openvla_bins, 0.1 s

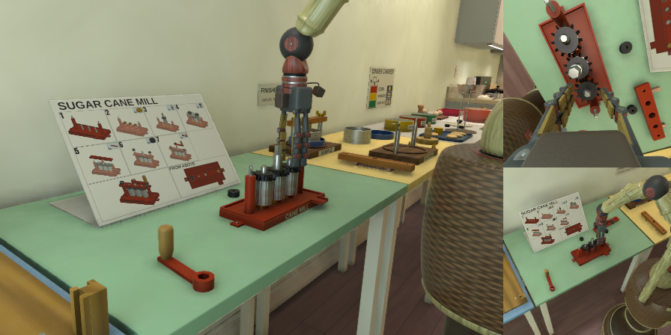R 100 -30 1042, -3 97 24, -54 -22 81, 59. Base. Camera 355, 3 -97 -25

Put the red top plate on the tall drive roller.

128 115 127 128 126 127 113 128 128 128
